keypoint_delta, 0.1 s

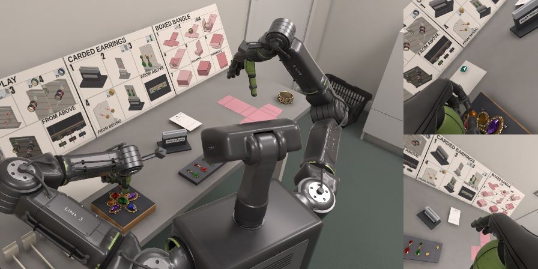R 169 617 1114, 0 100 0, -53 0 85, 96, tips 15 -12 123, 21 106 124, 4 106 125, -13 107 122, -28 104 102. L -170 886 917, 1 100 1, 52 1 -86, 3, tips 18 -33 107, 19 -57 109, 6 -44 63, -10 -42 56, -22 -41 51. Base. Camera 1790, 5 59 81, 100 -8 0

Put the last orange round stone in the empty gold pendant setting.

R500500500500500500500500500 L508504499498501502503501495t501491495i501509495m500500500r500500500l501500501 B500500500
